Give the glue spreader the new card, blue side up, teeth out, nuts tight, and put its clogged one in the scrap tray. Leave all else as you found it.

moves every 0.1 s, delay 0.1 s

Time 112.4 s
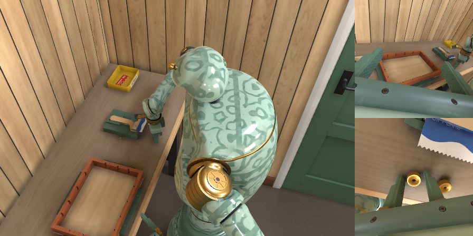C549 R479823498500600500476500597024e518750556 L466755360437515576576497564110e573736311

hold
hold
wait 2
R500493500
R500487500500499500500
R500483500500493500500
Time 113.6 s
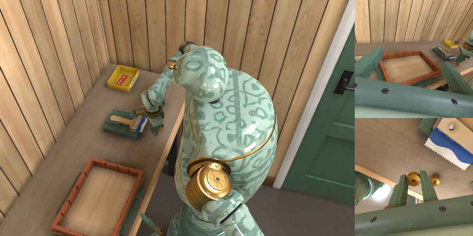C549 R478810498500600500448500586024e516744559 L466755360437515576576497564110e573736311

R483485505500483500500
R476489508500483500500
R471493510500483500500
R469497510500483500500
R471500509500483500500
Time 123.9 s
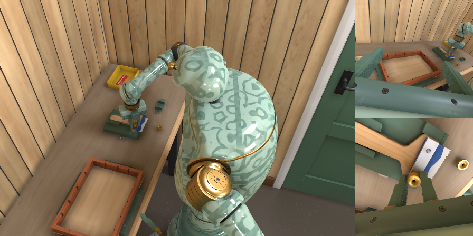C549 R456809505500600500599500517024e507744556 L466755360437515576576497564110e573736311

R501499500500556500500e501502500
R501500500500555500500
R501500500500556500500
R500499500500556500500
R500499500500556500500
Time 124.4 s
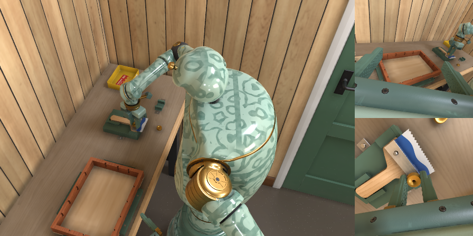C549 R456809505500600499564500424024e507744556 L466755360437515576576497564110e573736311

R501499500501556500500
R501499499501556500500
R500500499500556500500
R500500499500556500500
R500499500500555500500
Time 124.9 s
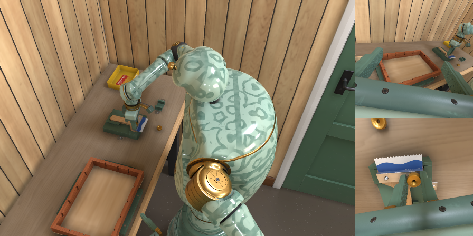C549 R456810505500600500466500406024e507744556 L466755360437515576576497564110e573736311

R500499500500555500500
R500499500500556500500
R500499499500552500510
R500499500500533500500
hold
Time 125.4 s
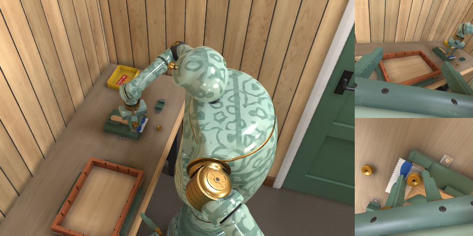C549 R456809505500600500405500468034e506744556 L466755360437515576576497564110e573736312

R500500500500502500500
hold
hold
hold
R501500500500476500500
R501500500500453500500
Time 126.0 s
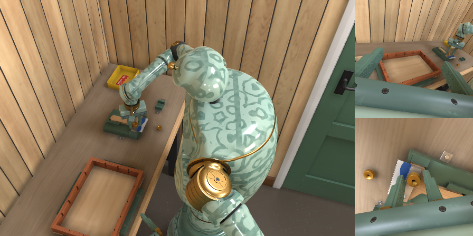C549 R456809505500600500406500466034e506744556 L466755360437515576576497564110e573736311

R500500500500445500500e502503499
R500499500500445500500
R500499500500444500500
R500500500500444500500
R500500500500444500500
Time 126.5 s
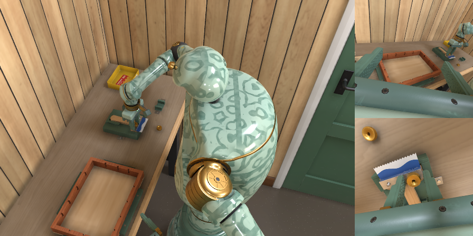C549 R456809505500600500481500402034e507744556 L466755360437515576576497564110e573736311

R500500500500444499500
R500500501500444499500
R500500500499445500500
R501499500499445500500
R501499500500444500500
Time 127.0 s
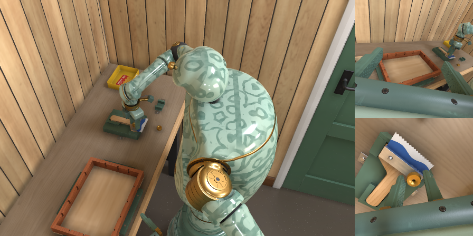C549 R456809505500600499575500434034e507744556 L466755360437515576576497564110e573736311

R500500501500444500500
R500500500500444500500
R500499500500444500500e502504499
R500499500500445500500
R500500500500445500500
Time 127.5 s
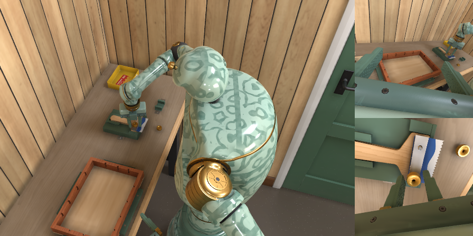C549 R456809505500600500595500532034e507745556 L466755360437515576576497564110e573736311

R500500500500444500500
R500500500500444500500
R500500500499444500500
R500499500499444500500
R500499501500445500500
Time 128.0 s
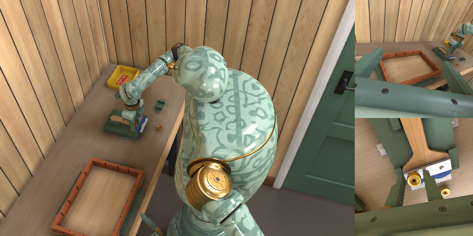C549 R456809505500600500510500600034e507745556 L466755360437515576576497564110e573736311

R500500501500444500500
R500500500500444500500
R500500500499445500500
R500499500499448500500
R501500500500468500500
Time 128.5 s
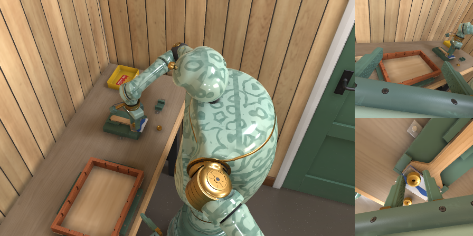C549 R456809505500600500426500567034e507745556 L466755360437515576576497564110e573736311

R500500500500489500500
R500500500500498500500
R500499500500500500466
hold
hold
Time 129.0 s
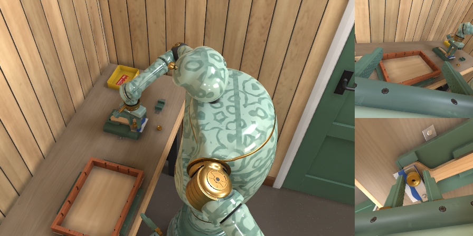C549 R456809505500600500414500552024e507745556 L466755360437515576576497564110e573736311

hold
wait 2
R500500500500523500500
R500500500500546500500
R500500500500555500500
R500500500501555500500
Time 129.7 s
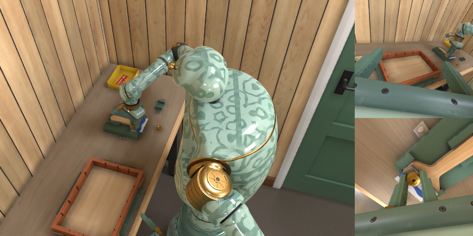C549 R456809505500600499444501583023e507745556 L466755360437515576576497564110e573736311

R500500500501556500500e501503499
R500500500500556500500
R501500500500556500500
R501500500501556500500
R500500500501556500500
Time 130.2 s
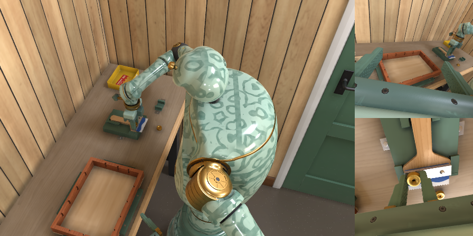C549 R456809505500600499544501590023e507745556 L466755360437515576576497564110e573736311

R500500500500556500500
R500500501500556500500
R500500501500556500500
R500500500501555499500
R501500500501555499500
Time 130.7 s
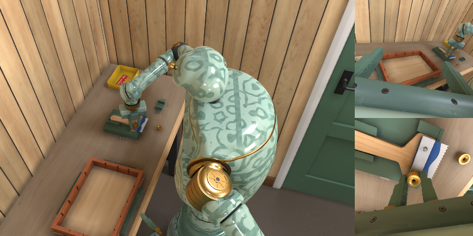C549 R456809505500600500600500497023e507745556 L466755360437515576576497564110e573736311

R501500500500556500500
R501500500500556500500
R500500500500556500500
R500500500500556500500
R500500500500556500500
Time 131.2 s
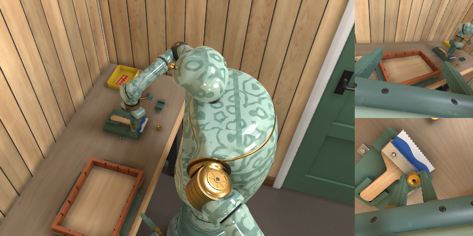C549 R456809505499600500547500412023e507744556 L466755360437515576576497564110e573736311

R500500500500555500500
R500500500500556500500
R500500500500556500500e501503499
R500500500500556500500
R500500500500556500500
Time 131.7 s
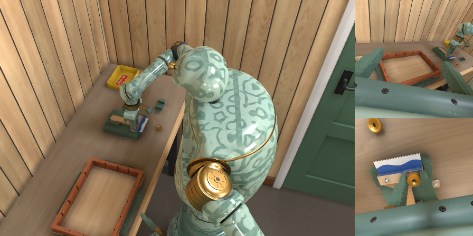C549 R456809505500600500447500415023e507745556 L466755360437515576576497564110e573736311

R500500500500556500500
R500500500500552500510
R500500500500532500500
R500500500500511500500
hold
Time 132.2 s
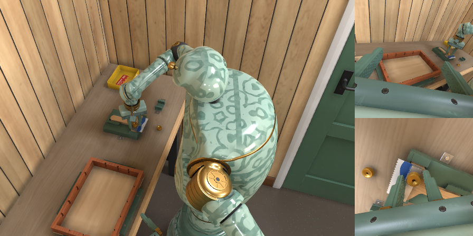C549 R456810505500600500405500469033e507744556 L466755360437515576576497564110e573736311

hold
hold
R501500500500477500500
R501500500500454500500
R500499500500445500500
R500499500500444500500
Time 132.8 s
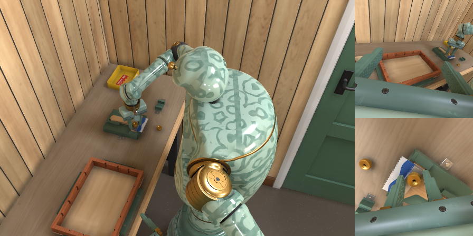C549 R456810505500600500426500432033e507744556 L466755360437515576576497564110e573736311

R500500500500444500500
R500500500500445499500
R500500500500445499500
R500500500500444500500
R501500500499444500500
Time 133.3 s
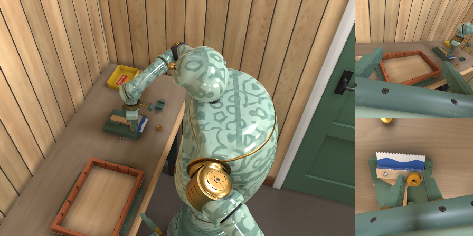C549 R456810505500600500532500405033e507744556 L466755360437515576576497564110e573736311

R501499500500444500500
R500499500500445500500e502504499
R500500500500444500500
R500500500500444500500
R500499500500444500500
